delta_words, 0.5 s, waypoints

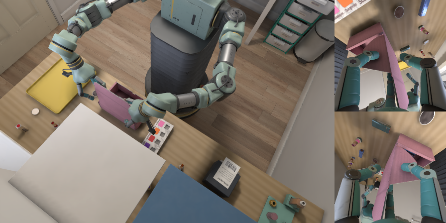R -246 858 435, 36 88 -32, 66 1 75, 51, tips 0 -33 147, 33 18 147, -27 14 146. L -94 857 336, -44 87 20, -43 -1 -90, 53, tips 0 33 147, 34 -17 147, -28 -14 146. Base. Camera 1035, 7 92 38, 100 -7 0

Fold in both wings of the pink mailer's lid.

R right 25 down 8 away 15 tipnear 11 ccw 4 tipleft 8 close 2t500500500i491501499m499502500 L right 3 down 9 away 29 tipnear 11 cw 5 tipleft 7 close 4t500500500i490499498m500498500 B500500500
